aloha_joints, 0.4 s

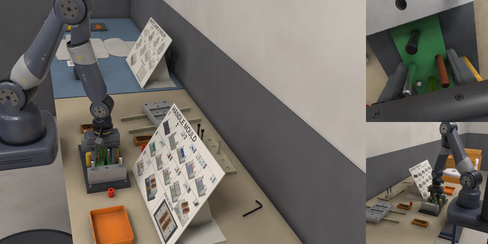R joints 22 40 122 0 18 68, 327 -108 45, 0 0 -100, -100 0 0, 58. Torso joints 595. Base. Camera 159 -1294 899, 32 81 -49, 94 -32 7
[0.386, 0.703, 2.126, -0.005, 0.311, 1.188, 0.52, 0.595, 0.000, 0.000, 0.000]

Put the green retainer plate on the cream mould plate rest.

[0.386, 0.669, 2.128, -0.005, 0.343, 1.188, 0.43, 0.595, 0.000, 0.000, 0.000]
